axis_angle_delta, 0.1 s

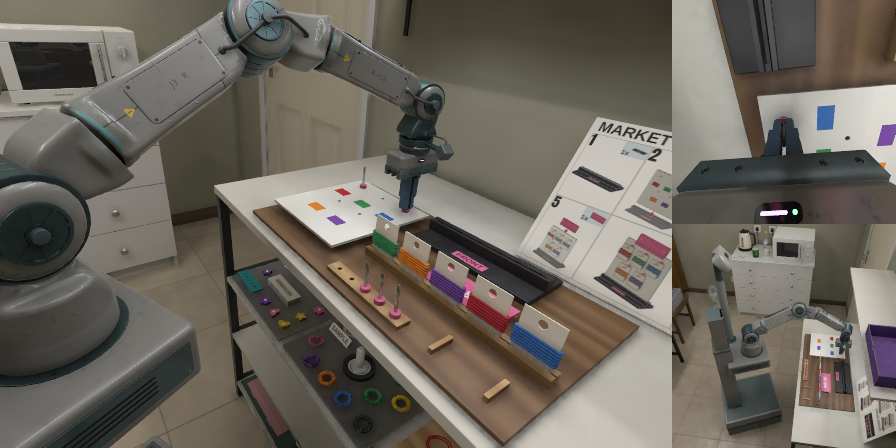R 690 -206 50, 1 1 -100, -91 40 0, 5. Base. Camera -79 -477 409, 76 45 -47, 53 -85 5

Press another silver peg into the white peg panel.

position: 0.0 0.0 0.1; rotation: -0.36 -0.69 -0.62 0.1; gripper: 2.4
base: 0.0 0.0 0.0
